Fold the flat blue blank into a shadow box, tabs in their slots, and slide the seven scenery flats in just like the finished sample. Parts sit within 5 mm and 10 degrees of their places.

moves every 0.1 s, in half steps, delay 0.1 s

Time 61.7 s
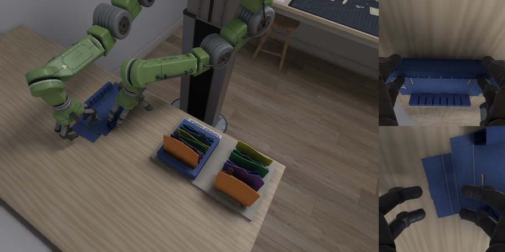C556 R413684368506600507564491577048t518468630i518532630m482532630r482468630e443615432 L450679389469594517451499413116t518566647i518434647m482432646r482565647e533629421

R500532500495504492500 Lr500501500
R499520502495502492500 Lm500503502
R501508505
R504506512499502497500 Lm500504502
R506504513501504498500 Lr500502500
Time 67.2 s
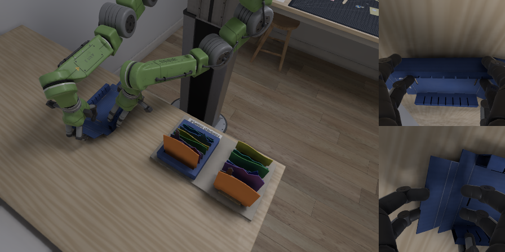C556 R416681368495599511517490598038t518478624i518532630m482532630r482467635e448612432 L450679389470593520450502414116t518566647i518434647m482448649r482569646e532629420

Rt500475512r500515485 Lm500504502r500493502
Rt500475512 Lm500502502
R498494496496500500500t500474512 Lm500499501r500493502
R499494497498502515500t500474512r500516485 Lm500497501
R501494498499500525500t500473512r500516485 Lm500495500r500493501
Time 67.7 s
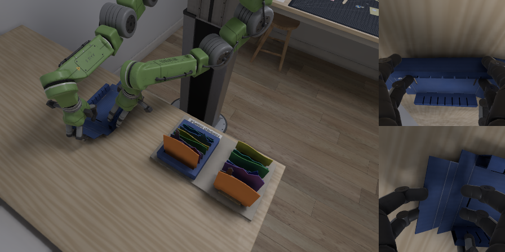C556 R417681369491599512517490598041t518475625i518532630m482532630r482465635e450614433 L450679389469593519450502413116t518566647i518434647m482446649r482567647e532629420

R499492497501494526500t500474510 Lm500493500
R495492497502486527500t500474509r500517486 Lm500491499
R491492495502480527500t500474509 Lm500489499
R490492494505474524500 Lm500488498
R492496498507468516500t500499501r500509493 Lm500488498r500500501
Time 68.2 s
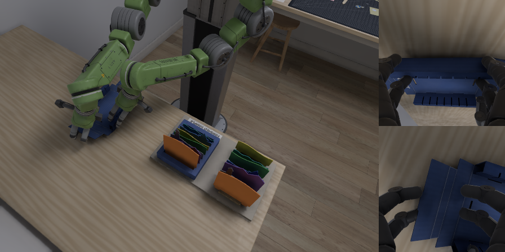C556 R415680368462592513510490599063t518453635i518532630m482532630r482476624e458616434 L450680388470593519451502413116t518566647i518434647m482441648r482562647e532629420

R495498501507472509500t500515496r500503499 Lm500488498r500503500
R496498502502486504500t500517495r500500502 Lm500488498r500505499
Rr500497504 Lm500489498r500505499
R501498503t500505498r500495505 Lr500505499
Rr500494505 Lr500504499
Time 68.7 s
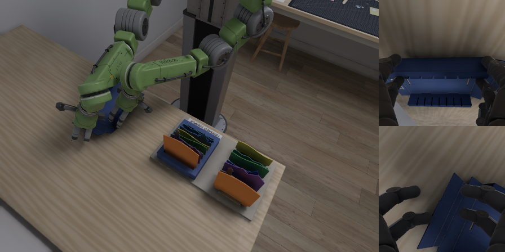C556 R414680367455589510495486599049t518467631i518532630m482532630r482477625e459617436 L450680389470593519451502413116t518566647i518434647m482431646r482565647e532629420

Rr500494505 Lm500497500
Rr500495503 Lm500498500
R502500501498502499500t500498504i500503504m500503504r500493506 L506512506m500499500
R502500501499506495500t500498503 L506504506
R502500501499510490500 L503494507m500499500
